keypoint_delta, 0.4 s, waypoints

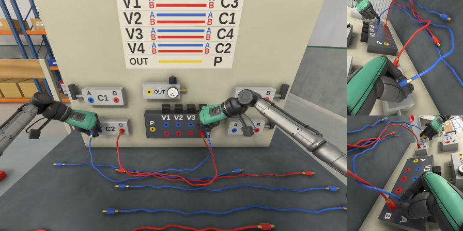R 132 334 527, -1 83 56, -100 0 -1, 0, tips 17 37 125, 17 53 126, 6 44 71, -10 40 63, -21 39 57. L -337 365 527, 2 87 49, -100 0 4, 0, tips 21 -40 124, 17 -49 125, 7 -45 63, -10 -43 55, -22 -42 51. Base. Head 0 22. Camera 502, 0 46 89, 100 0 0

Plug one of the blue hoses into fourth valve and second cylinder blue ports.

R505503516500498501500498501t504537480i508462476m500500495r500500497l500500496 L500499498t501483493i503516493m500500500r500500500l500500500 B500500500
